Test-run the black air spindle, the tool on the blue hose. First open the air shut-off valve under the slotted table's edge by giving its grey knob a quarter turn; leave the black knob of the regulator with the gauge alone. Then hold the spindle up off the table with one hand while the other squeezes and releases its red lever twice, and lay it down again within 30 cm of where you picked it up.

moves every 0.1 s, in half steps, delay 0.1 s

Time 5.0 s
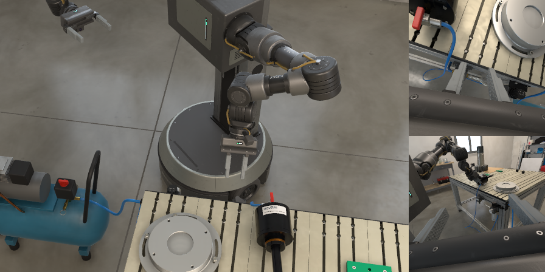C550 R414806620571507430431486429110e380827728 L531853503494580441400492499038e582763528

L511554545518468490500e367452484
L510546544517470493500
L510538535513476495500
L508524525509484496500
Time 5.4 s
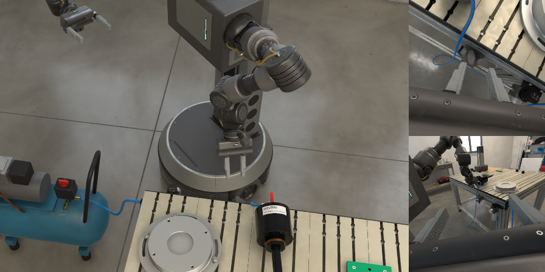C550 R413806620571507430431487429110e380827728 L532862511509586449402498479038e560756525

L504512514
hold
hold
hold
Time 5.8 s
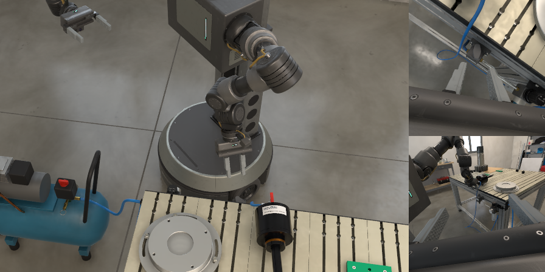C550 R413806620571507430431486429110e380827728 L533864513512587451403500476038e556756525

L505518485503500501500
L509536470504500505500
L514554457505500507500
L515558454506502508500
